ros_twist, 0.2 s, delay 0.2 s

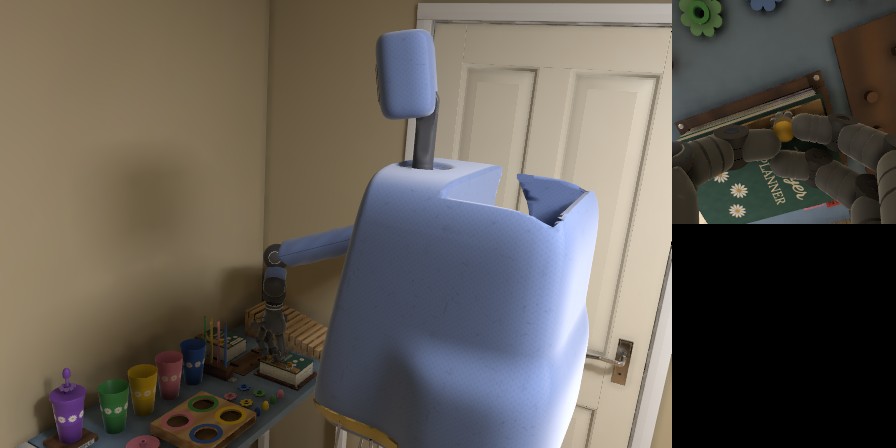R 718 -478 64, -1 1 -100, 92 -38 -1, 0, tips 0 -14 158, 15 15 160, -15 1 156. Base. Camera -346 992 1034, 48 -84 -26, -86 -51 6

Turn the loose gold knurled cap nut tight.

twist: {linear: {x: 0.001, y: 0.002, z: 0.012}, angular: {x: 0.00, y: 0.00, z: 0.00}}
gripper: {position: 0.004}
thumb: {thumb_x: 0.000, thumb_y: -0.020, thumb_z: 0.002}
index: {index_x: 0.000, index_y: 0.021, index_z: 0.001}
middle: {middle_x: 0.000, middle_y: 0.016, middle_z: 0.000}
cmd_vel: {linear: {x: 0.000, y: 0.000}, angular: {z: 0.00}}
